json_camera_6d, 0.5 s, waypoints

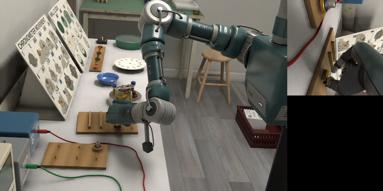R -87 87 1177, -14 21 97, -98 -14 -11, 2, tips 16 34 123, 16 58 124, 6 44 73, -10 40 64, -21 39 58. Camera 623, 8 -90 -43
{"arm": {"position": [-0.087, 0.087, 1.177], "rotation": [-0.114, 0.967, -0.229, -0.983, -0.143, -0.115], "gripper": 0.002, "thumb": [0.016, 0.034, 0.123], "index": [0.016, 0.058, 0.124], "middle": [0.006, 0.044, 0.073], "ring": [-0.010, 0.040, 0.064], "little": [-0.021, 0.039, 0.058]}}

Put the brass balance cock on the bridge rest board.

{"arm": {"position": [-0.090, 0.087, 1.191], "rotation": [-0.099, 0.964, -0.248, -0.986, -0.128, -0.106], "gripper": 0.008, "thumb": [0.016, 0.030, 0.125], "index": [0.015, 0.063, 0.126], "middle": [0.006, 0.044, 0.075], "ring": [-0.010, 0.040, 0.066], "little": [-0.021, 0.039, 0.059]}}
